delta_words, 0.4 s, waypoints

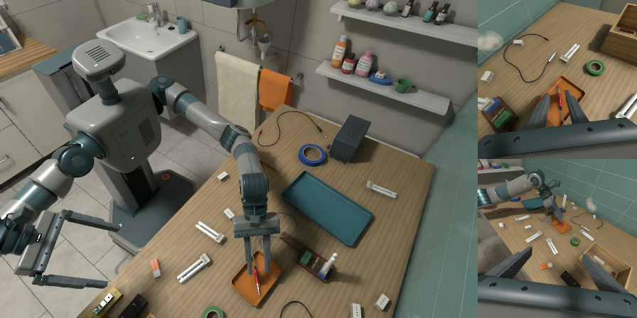R -325 646 244, 76 65 6, 8 1 -100, 128. L 55 809 264, 6 81 -59, -99 0 -12, 39. Base. Camera 884, 0 76 65, 100 0 0

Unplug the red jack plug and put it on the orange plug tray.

R right 0 tipaway 0 L left 3 up 86 away 22 tipaway 0
